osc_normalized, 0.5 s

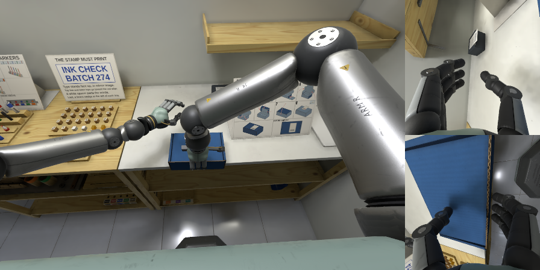R 489 -4 86, 32 0 -95, -95 2 -32, 76, tips 0 -48 145, 23 45 147, 0 45 147, -23 45 146. L 690 78 162, 72 -64 -27, -35 0 -94, 30, tips 0 25 145, 23 -23 146, 0 -23 147, -23 -23 147. Base. Head -3 52. Camera 131 -3 678, 62 -3 -79, -5 -100 0

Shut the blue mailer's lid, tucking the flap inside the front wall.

[0.141, 0.003, -0.010, -0.005, -0.077, 0.013, -0.19, 0.000, 0.000, 0.000, 0.000, 0.000, 0.000, 0.000, 0.000, 0.000, 0.000, 0.000, 0.000, 0.184, -0.321, -0.012, 0.009, -0.024, -0.004, 0.52, 0.000, 0.000, 0.000, 0.000, 0.000, 0.000, 0.000, 0.000, 0.000, 0.000, 0.000, 0.000, 0.000, 0.000, 0.000, 0.000, 0.000]
